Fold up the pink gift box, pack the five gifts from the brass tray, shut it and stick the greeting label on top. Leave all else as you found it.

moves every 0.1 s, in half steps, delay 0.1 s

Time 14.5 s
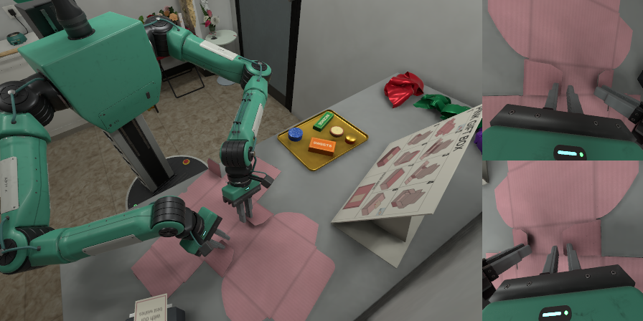C551 R477671308544590504446529421018e361635297 L492671327504590456431471434018e506621443

hold
L500500503
hold
hold
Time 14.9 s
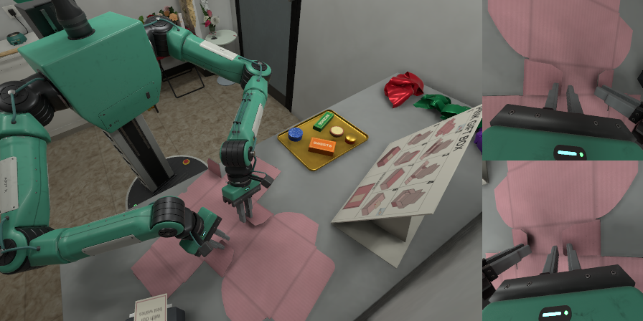C551 R476671308544590504446529421018e361635297 L492671327504590456431471434018e506621443

hold
R486454489492504507512 L512454517507496495512
R471414475486506514522 L521414535514494488522
R452410470486506517500 L521408555519494489500
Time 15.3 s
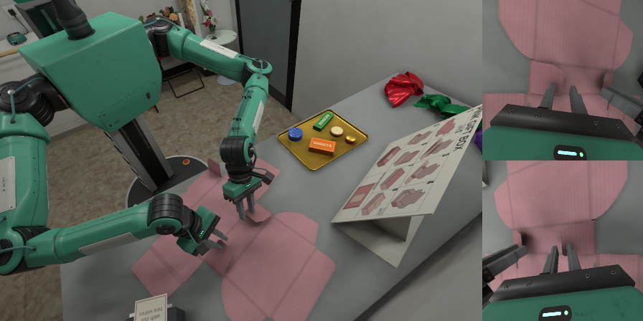C551 R475665306541591499444525421028e361633296 L494665329507591459431475432039e506619443

R434438474489506517511 L517434572521494493510e520448523
R415466471494506518500 L518464590520494498500e524462544
R400492472497504520500 L514490605520496500500
R395516468501502518500 L514516611518496504500
